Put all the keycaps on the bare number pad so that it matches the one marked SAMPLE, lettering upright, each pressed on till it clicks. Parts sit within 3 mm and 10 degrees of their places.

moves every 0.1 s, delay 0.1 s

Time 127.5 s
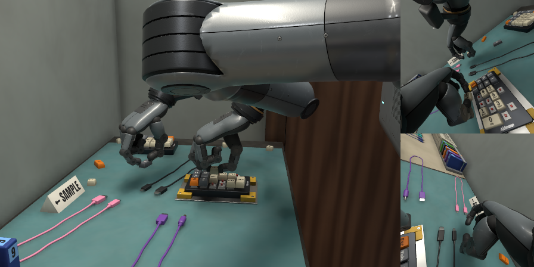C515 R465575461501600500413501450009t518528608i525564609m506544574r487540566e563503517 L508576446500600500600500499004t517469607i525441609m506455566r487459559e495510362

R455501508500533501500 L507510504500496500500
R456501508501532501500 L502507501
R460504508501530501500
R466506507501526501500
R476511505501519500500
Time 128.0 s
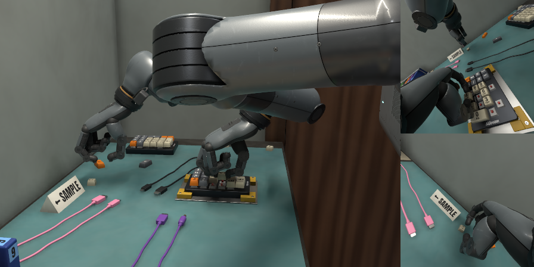C515 R443576466501600499400501505009t518528608i525564609m506544574r487540566e549510508 L510580448500600500600500505004t517469607i525441609m506455566r487459559e497514369

R485513503501511500500
R493512501500505501500
R498507500500502501500
hold
hold
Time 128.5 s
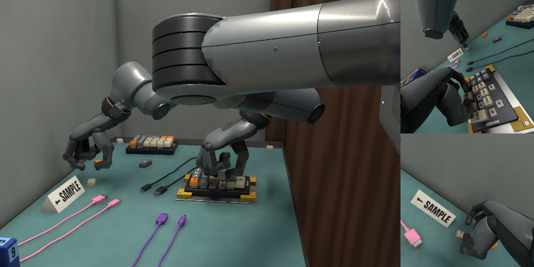C515 R437581467500600500402500520009t518528608i525564609m506544574r487540566e543515501 L510580448500600500600500504004t517469607i525441609m506455566r487459559e497513368

L500500499
hold
R500501500
R500508500 L500501500500501500500
R500514500 L500503500500502500500
R501516500 L500504500
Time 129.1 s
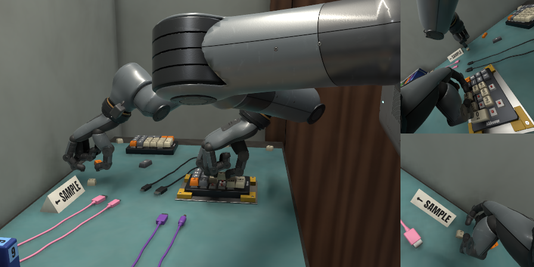C515 R437582467500600500402500520009t518528608i525564609m506544574r487540566e543516501 L510580448500600500600500504004t517469607i525441609m506455566r487459559e496513368

R500514500 L500503500
R500511500 L501502500
R500507500
L500501499
hold
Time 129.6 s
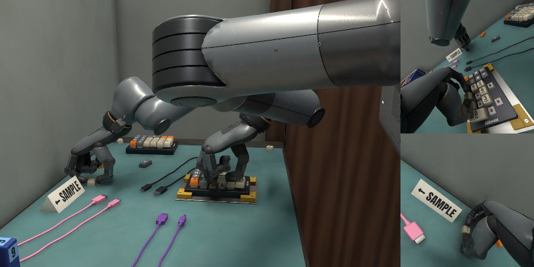C515 R437589467500600500402500520009t518528608i525564609m506544574r487540566e542519500 L510582448500600500600500503004t517469607i525441609m506455566r487459559e497514368

hold
Rt500502500i500497500 Lt501498500i500503499
Rt500505500i500495500 Lt500499500i500501500
Ri500495500 Lt500501500i500499500
Ri500495500 Lt500502500i500498500
Rt500499499i500498499 Lt500503500i500498500
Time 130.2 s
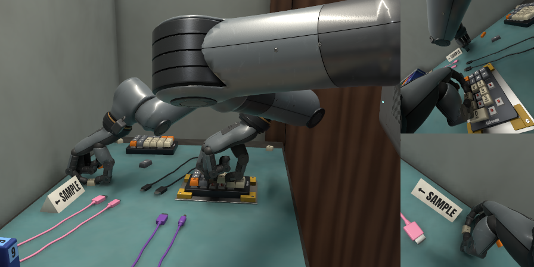C515 R437589467500600500402500520004t517531608i525560609m506544574r487540566e542520500 L510582448500600500600500503005t517469607i525441609m506455566r487459559e496514368

Rt501501498i500497497m500500498r500500498 Lt500503500i500497500
Rm500500497r500500497
Rt501504499i500496499
Rt500504499m500500497r500500497
Ri500496499m500500497r500500497
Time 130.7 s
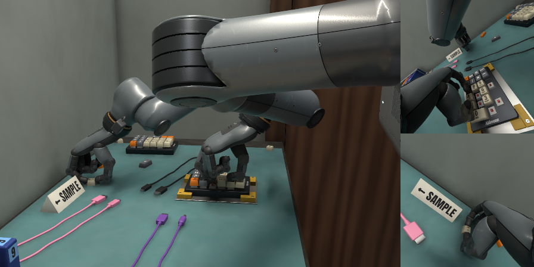C515 R437589468500600500402500520005t518531607i525559609m506544572r487540564e542520500 L510582448500600500600500503010t517473607i525437609m506455566r487459559e496514368

Rm500500497
R500496500m500500497r500500497 Lt500499500i500499499m500501504r500501503
R500491500 Lr500501504
R500485500 Li500499500
R500482499500499500500m500501498r500501499
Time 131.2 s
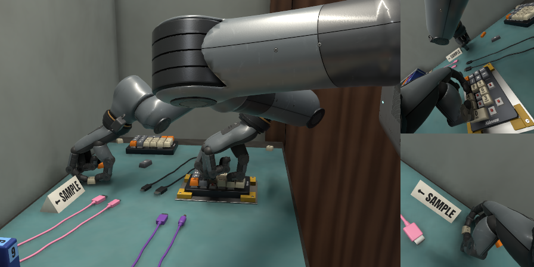C515 R437588468500600500402500520004t517531607i525559609m506544567r487540560e543519500 L510582448500600500600500503009t517472607i525436609m506456569r487460561e496514368

R500481500
R500484500
R500490499
hold
Lm500500501
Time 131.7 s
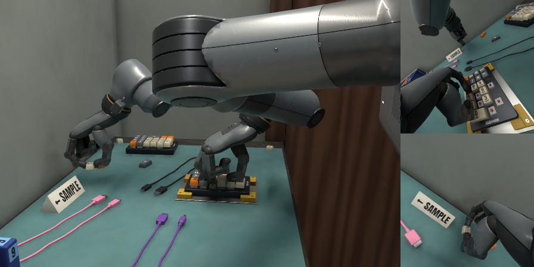C515 R437579467500600500402500519005t517531607i525559609m506545566r487541559e543515502 L510582448500600500600500503009t517472607i526436609m506456570r487460563e496514368

R500500501 Lr500500501
R501499500 L500499500m500500501
R504492500500497500500 L500498500
R508487499500491500500 L501496500m500500502r500500501
R516489498500483500500 L505496499r500500502
R524495497500476501500 L509497498t500500501m500500503r500500502
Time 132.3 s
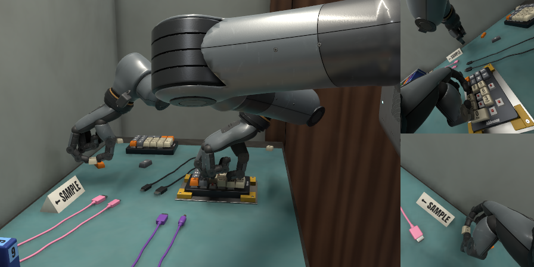C515 R440576467500600500401500510005t517531607i525559609m506545566r487541559e545513504 L510581448500600500600500503009t517472607i526436609m506456572r487460564e496514368

R530499497500470501500 L510500497r500500502
R534499496500465500500 L508502498
R535499496500463500500 L504504499
R535499496500463500500 L501505499
R535500496500464500500 L500504499
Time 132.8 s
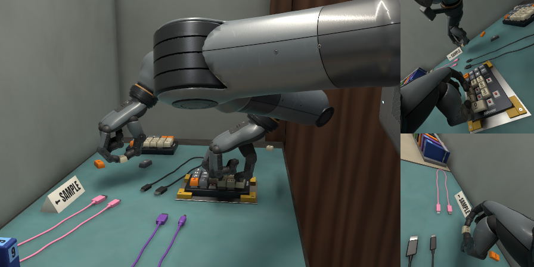C515 R457576465500600501412500453005t517531607i525559609m506545566r487541559e556508514 L514582447500600500600500503009t517472608i526436609m506456574r487460566e497515369

R535499495499464500500
R535500496500463499500e508500505 L500497500
R535500495500462499500 L499491499
R535500495500463499500 L495485495
R536500495500463499500 L491483489
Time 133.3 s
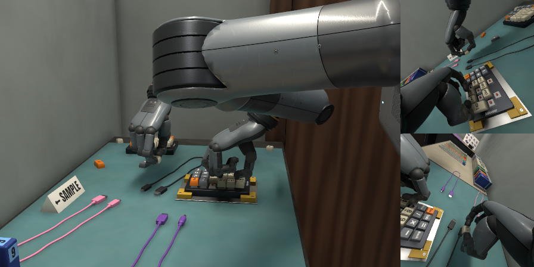C515 R475576462499600501461500408005t517531607i525559609m506545566r487541559e563508517 L514579446500600500600500503009t517472608i526436609m506456574r487460567e497514368

R536500495500463499500 L482488480500499500500e494490475
R535500495500463499500 L474496470500498500500e493489462
R535501495500463499500e496501498 L466499462500498500500e495488452
R535500495500463499500e495499497 L462497457500498500500e498488448
R536499495500463499500e495499497 L461493455500497500500e502487445
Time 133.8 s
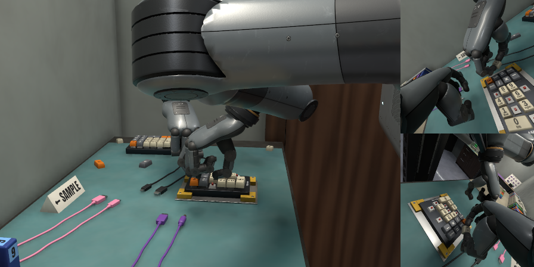C515 R494576460499600500528500404005t517531607i525559609m506545566r487541559e563510518 L500575432500600500600500505009t517472608i526436609m506456574r487460567e493509352

R537500495500462499500e495501497 L462491454499497500500e508486447
R536500495501463499500e495500497 L461489455499497500500e512486449
R535501495501464499500 L460489455e516485450
R532500496501466499500 L461489455500498500500e519484454
R528501497500471500500 L461489455500497500500
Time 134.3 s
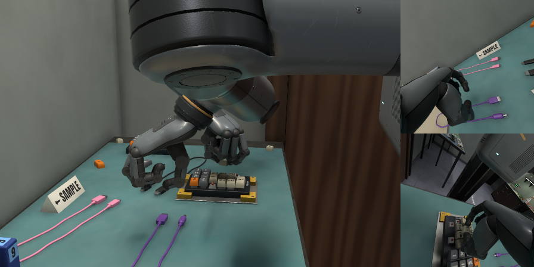C515 R513576457500600500582500442005t517531607i525559609m506545566r487541559e562510517 L479570408500600500600500509009t517472608i526436609m506456574r487460567e498502323

R520506497500480500500 L461489455500497500500
R512512499500488499500 L462490456500497500500
R505511500501494499500 L465490460
R501507500 L469492466499498500500
R501503499 L479494476
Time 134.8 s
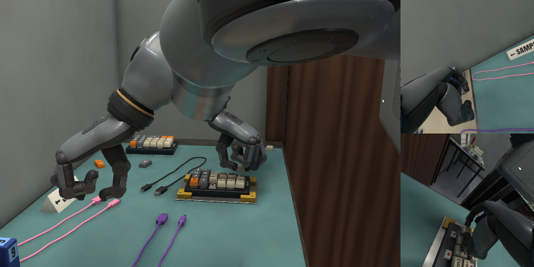C515 R520579456500600500594500467005t517531607i525559609m506545566r487541559e561511516 L458565386500600500599500514009t517472608i526436609m506456574r487460567e509496304

R500501500500500500500 L487496485500499501500
L494498493
L498499498
hold
hold
R501501500500499500500t501503499i500495497r500501500
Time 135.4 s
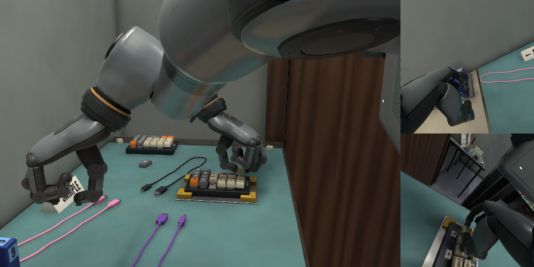C515 R520580456500600500594500467005t517531607i525559609m506545566r487541559e560512516 L453563380500600500599500515009t517472608i526436609m506456574r487460567e512495301

R501502500500498500500
R500503500
R500503500
R500502500
R500501500t501502499i500497498
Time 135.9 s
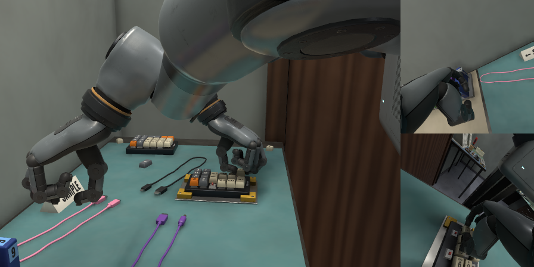C515 R520581456500600500595500468005t517530607i525559609m506545566r487542559e560512516 L453563380500600500599500515009t517472608i526436609m506456574r487460567e512495301

Rt500501500i500499500
Rt500499500i500501500
Rt500499500i500502500
Rt500498500i500502500
Rt500497500i500503500
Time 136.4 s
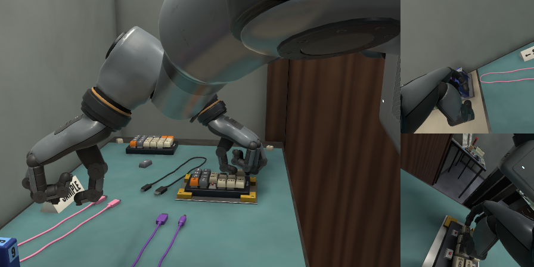C515 R520581456500600500595500468007t517529607i525560609m506545566r487542559e560512516 L453563380500600500599500515009t517472608i526436609m506456574r487460567e512495301

Ri500503500m500500501r500500501
Rt500499500i500503500m500499505r500499504
Rt500501500m500500506r500499505
Rm500500506r500499505
Rm500500505r500499504
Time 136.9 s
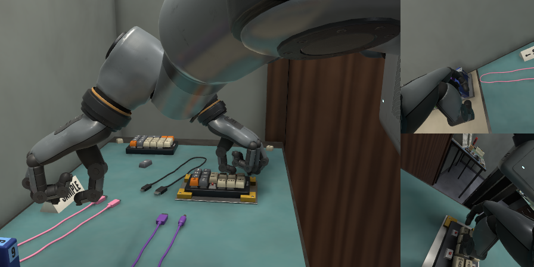C515 R520581456500600500595500468010t517528607i525564609m506544571r487541563e560512516 L453563380500600500599500515009t517472608i526436609m506456574r487460567e512495301

Rr500499503
hold
hold
R500499500
R500497500
R496496500
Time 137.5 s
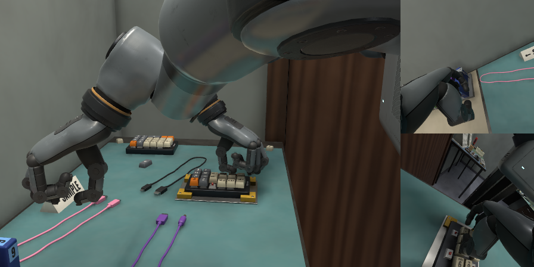C515 R520581456500600500595500468009t517528607i526564609m506544575r487540566e560512516 L453563380500600500599500515009t517472608i526436609m506456574r487460567e512495301

R492497500
R490500499
R492502499
R496504500
R499505500
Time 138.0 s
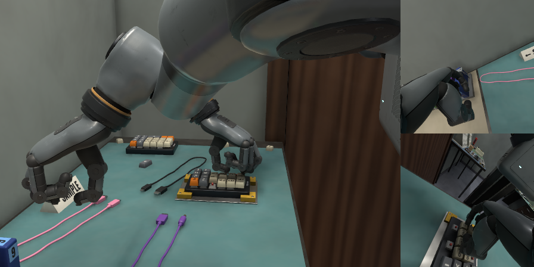C515 R516581456500600500595500468009t517528607i526564609m506544575r487540566e558513514 L453563380500600500599500515009t517472608i526436609m506456574r487460567e512495301

R500504500
R500502500
R500497500
R500491500t500497500i501504500
R499485501499504500500t500491501i501509500
